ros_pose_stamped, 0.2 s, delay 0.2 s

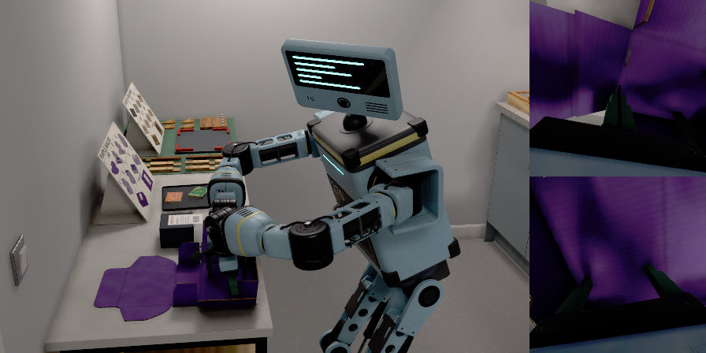R 471 -9 15, 0 0 -100, 98 -18 0, 94. L 480 142 49, -14 3 -99, -18 -98 0, 3. Base. Camera 761 1591 969, -23 -90 -37, -97 25 -1
right_pose: {position: {x: 0.4712, y: -0.0092, z: 0.0148}, orientation: {x: -0.769, y: -0.639, z: -0.001, w: 0.001}}
right_gripper: {position: 0.0936}
left_pose: {position: {x: 0.4797, y: 0.1420, z: 0.0489}, orientation: {x: -0.993, y: 0.090, z: 0.070, w: 0.006}}
left_gripper: {position: 0.0026}
base: {forward: 0.0000, left: 0.0000, turn_left: 0.000}

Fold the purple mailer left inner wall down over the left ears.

right_pose: {position: {x: 0.4697, y: -0.0091, z: 0.0029}, orientation: {x: -0.770, y: -0.638, z: 0.000, w: 0.003}}
right_gripper: {position: 0.0939}
left_pose: {position: {x: 0.4811, y: 0.1418, z: 0.0479}, orientation: {x: -0.993, y: 0.093, z: 0.068, w: 0.007}}
left_gripper: {position: 0.0335}
base: {forward: 0.0001, left: 0.0002, turn_left: 0.000}
